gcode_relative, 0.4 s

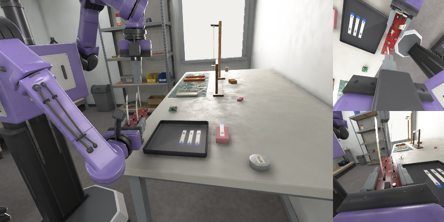R 496 -24 89, -26 97 0, 97 26 0, 49. L 493 41 217, -7 -5 -100, -90 -43 9, 0. Camera 816 -465 330, -39 85 -37, 92 38 -9

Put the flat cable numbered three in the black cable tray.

T1 G91 G1 X0.0 Y0.0 Z0.0 A0.0 B0.0 C0.0 S39.2
T2 G91 G1 X29.1 Y9.2 Z0.9 A-4.8 B7.2 C20.5 S0.0
